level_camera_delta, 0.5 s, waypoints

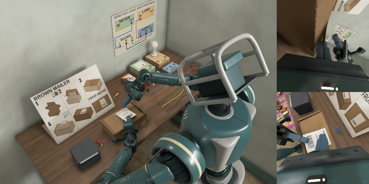R -97 925 900, -57 75 -34, -51 0 86, 0. L -69 961 829, -7 18 98, -14 -98 17, 0. Base. Camera 1072, -1 68 74, 100 2 0

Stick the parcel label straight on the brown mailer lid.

R482534492500499500501 L500500500500500500499 B500500500
